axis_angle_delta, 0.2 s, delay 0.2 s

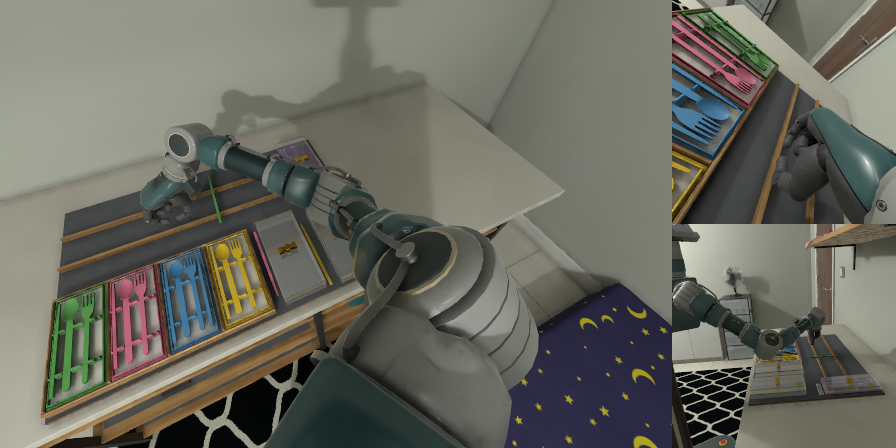R 638 -162 62, 4 6 -100, 52 85 7, 4, tips 17 33 107, 18 61 108, 6 44 74, -10 40 66, -22 39 59. Base. Head -56 55. Camera 95 -63 609, 32 -47 -82, -83 -56 0

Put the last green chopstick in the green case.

position: 1.5 -8.8 -1.1; rotation: -0.78 0.63 0.03 0.8; gripper: 0.5; thumb: 0.0 0.0 0.0; index: 0.0 -0.1 0.0; middle: 0.0 0.0 0.0; little: 0.0 0.0 0.0
base: 0.0 0.0 0.0
head: 0.1 0.0
